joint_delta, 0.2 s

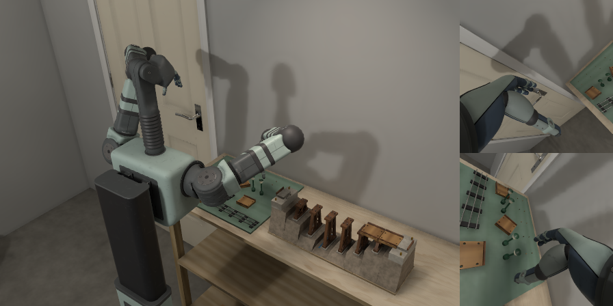R joints 113 30 50 101 27 5 -59, 544 -84 1002, 0 0 -100, 77 64 0, 72, tips 13 -3 105, 20 82 106, 6 82 106, -8 34 55. L joints 161 -14 -54 100 -58 -28 6, 482 327 1309, 0 0 -100, -100 0 0, 81, tips 13 10 103, 18 -89 104, 3 -89 105, -11 -90 102. Torso joints 823. Base. Camera -802 -1002 2092, 66 54 -52, 60 -80 -6

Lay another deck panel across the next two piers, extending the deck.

R458409513423477486498501t500500500i500501500m500500500r500500500 L501501500499499499501500 B500500500
